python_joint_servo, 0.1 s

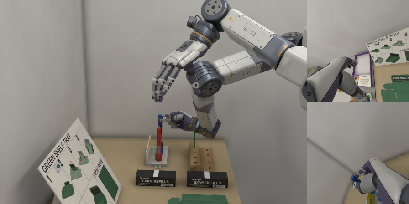R joints 78 4 147 106 50 -73 -50, 392 -610 174, 89 -45 -8, -45 -89 -1, 5, tips 15 31 125, 16 57 126, 6 44 64, -10 42 58, -22 41 52. L joints 92 12 -67 83 54 -98 61, 626 -8 452, 0 0 -100, -100 0 0, 96, tips 15 12 123, 21 -106 124, 4 -106 125, -13 -107 122, -28 -104 102. Torso joints 851. Base. Camera 1090 915 718, -38 -88 -27, -92 40 0
right.servo_j([1.363, 0.077, 2.558, 1.844, 0.871, -1.266, -0.871])
right.gripper.move(0.005)
right.move_thumb(0.015, 0.031, 0.125)
right.move_index(0.016, 0.057, 0.126)
right.move_middle(0.006, 0.044, 0.064)
right.move_ring(-0.010, 0.042, 0.058)
right.move_little(-0.022, 0.041, 0.052)
left.servo_j([1.599, 0.208, -1.165, 1.446, 0.935, -1.712, 1.065])
left.gripper.move(0.096)
left.move_thumb(0.015, 0.012, 0.123)
left.move_index(0.021, -0.106, 0.124)
left.move_middle(0.004, -0.106, 0.125)
left.move_ring(-0.013, -0.107, 0.122)
left.move_little(-0.028, -0.104, 0.102)
torso.move(0.851)
base.move(0.000, 0.000, 0.000)

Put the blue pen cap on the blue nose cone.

right.servo_j([1.362, 0.069, 2.558, 1.836, 0.897, -1.248, -0.871])
right.gripper.move(0.000)
right.move_thumb(0.016, 0.041, 0.122)
right.move_index(0.017, 0.048, 0.123)
right.move_little(-0.021, 0.041, 0.053)
